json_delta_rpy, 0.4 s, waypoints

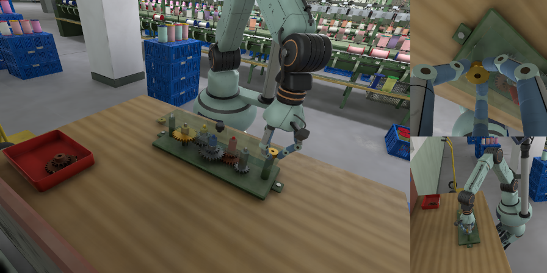R 351 374 110, 0 0 -100, 14 -99 0, 23, tips 0 -20 145, 17 5 144, -15 15 145. Base. Camera 841 449 446, -72 -42 -55, -54 84 8

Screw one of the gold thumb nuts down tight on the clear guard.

{"arm": {"position": {"x": -2.8, "y": 0.0, "z": 1.3}, "rotation": {"roll": 0.0, "pitch": 0.0, "yaw": -0.8}, "grip": 0.22, "thumb": {"thumb_x": 0.0, "thumb_y": -5.5, "thumb_z": 0.3}, "index": {"index_x": 5.2, "index_y": 2.9, "index_z": 0.4}, "middle": {"middle_x": -4.3, "middle_y": 2.3, "middle_z": 0.2}}, "base": {"forward": -0.1, "left": 0.0, "turn_left": 0.0}}
